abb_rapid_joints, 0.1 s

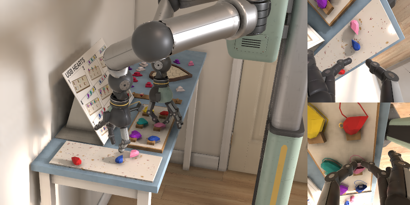R joints 72 19 -110 107 -62 -20 -6, 344 -10 833, -7 14 -99, -100 0 7, 7, tips 0 -12 144, 23 78 145, 0 12 147, -23 78 145. L joints 88 58 -118 115 -60 -13 100, 430 290 893, 4 -3 -100, -73 68 -5, 33, tips 0 26 145, 23 -103 129, 0 -25 146, -23 -103 129. Torso joints 837. Base. Camera 77 1500 1669, 17 -88 -44, -97 -22 5
T_ROB_R: MoveAbsJ [71.5,18.6,-110.0,107.3,-61.6,-19.7,-5.6], vmax, fine, tool0;
T_ROB_R: g_MoveTo 6.8;
T_ROB_R: Set_thumb [0.0,-12.3,143.9];
T_ROB_R: Set_index [23.0,78.4,145.1];
T_ROB_R: Set_middle [0.0,12.2,146.8];
T_ROB_R: Set_ring [-23.0,78.1,144.8];
T_ROB_L: MoveAbsJ [88.4,57.7,-117.8,114.7,-60.3,-13.5,100.5], vmax, fine, tool0;
T_ROB_L: g_MoveTo 33.5;
T_ROB_L: Set_thumb [0.0,26.2,144.9];
T_ROB_L: Set_index [23.0,-102.5,129.1];
T_ROB_L: Set_middle [0.0,-25.0,146.4];
T_ROB_L: Set_ring [-23.0,-102.7,129.1];
Set_torso [837.2];
Set_base [0.0,0.0,0.0];

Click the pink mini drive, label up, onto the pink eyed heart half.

T_ROB_R: MoveAbsJ [71.5,19.4,-110.0,107.7,-61.0,-19.7,-6.3], vmax, fine, tool0;
T_ROB_R: g_MoveTo 7.1;
T_ROB_R: Set_thumb [0.0,-13.3,143.9];
T_ROB_R: Set_index [23.0,78.3,145.2];
T_ROB_R: Set_middle [0.0,11.6,145.3];
T_ROB_R: Set_ring [-23.0,78.0,144.9];
T_ROB_L: MoveAbsJ [88.5,57.7,-117.8,114.8,-60.3,-13.5,100.5], vmax, fine, tool0;
T_ROB_L: Set_thumb [0.0,25.8,144.6];
T_ROB_L: Set_index [23.0,-103.1,129.4];
T_ROB_L: Set_middle [0.0,-25.1,146.3];
T_ROB_L: Set_ring [-23.0,-103.0,129.0];
Set_base [0.1,0.5,0.0];
